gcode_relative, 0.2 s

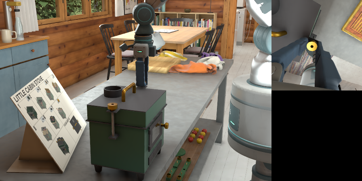R 520 68 254, 0 0 -100, -16 -99 0, 28. Base. Camera 480 1291 590, 5 -96 -29, -100 -5 0

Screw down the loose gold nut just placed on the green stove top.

G91 G1 X0.0 Y0.4 Z0.4 A-0.1 B-0.2 C-0.9 S0.9
